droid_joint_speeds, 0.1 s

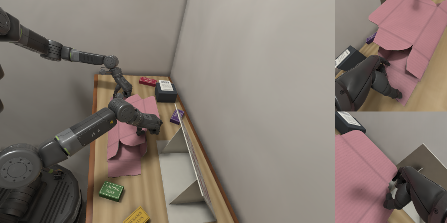R joints 55 -2 -50 63 21 -58 22, 621 76 116, 14 7 -99, 89 43 16, 25, tips 17 19 106, 16 74 108, 6 44 75, -10 40 66, -22 39 60. L joints 12 50 -10 87 72 -59 -21, 457 383 27, -6 -16 -99, -93 37 0, 63, tips 16 6 124, 15 -99 125, 6 -44 74, -10 -41 66, -21 -39 60. Torso joints 311. Base. Camera 576 -461 716, 14 75 -65, 98 -2 19

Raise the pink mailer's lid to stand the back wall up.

[0.13, -0.02, -0.17, -0.24, 0.14, 0.17, 0.04, 0.75, 0.000, 0.000, 0.000, 0.000, 0.000, 0.000, 0.000, 0.000, 0.000, 0.000, 0.000, 0.000, 0.000, 0.000, 0.000, 0.00, 0.01, 0.01, 0.01, 0.00, -0.01, 0.01, 0.50, 0.000, 0.000, 0.000, 0.000, 0.000, 0.000, 0.000, 0.000, 0.000, 0.000, 0.000, 0.000, 0.000, 0.000, 0.000, -0.005, 0.000, 0.000, 0.00]
